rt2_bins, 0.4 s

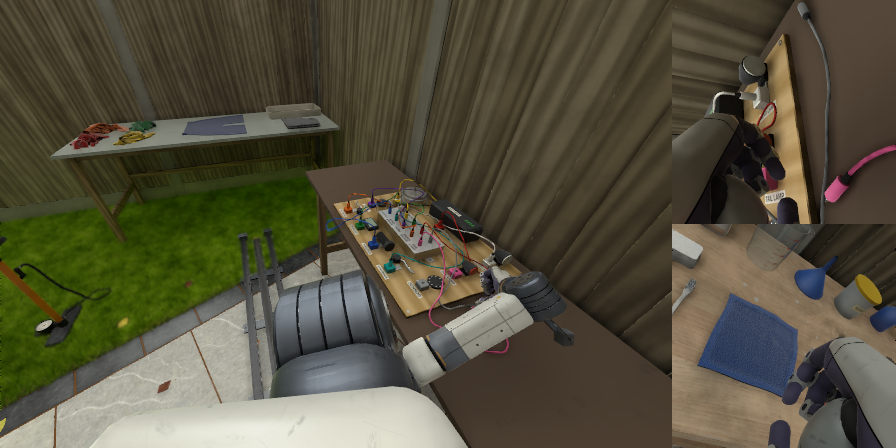R 392 -471 1064, 0 0 -100, 100 0 0, 6, tips 18 32 106, 18 62 108, 7 44 74, -10 40 66, -22 39 59. L 488 497 859, -31 40 -86, -78 -62 0, 7, tips 17 -31 106, 18 -63 108, 6 -43 74, -10 -40 66, -21 -39 60. Base. Head 85 36. Camera 58 87 1431, 7 80 -59, 100 -9 0

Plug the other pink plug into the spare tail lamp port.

0 128 128 128 128 128 128 237 128 128 128 128 128 128 128 128 128 128 128 128 128 128 128 129 125 119 142 141 130 229 128 130 128 127 127 128 128 128 128 128 128 128 128 128 128 128 128 128 128 128
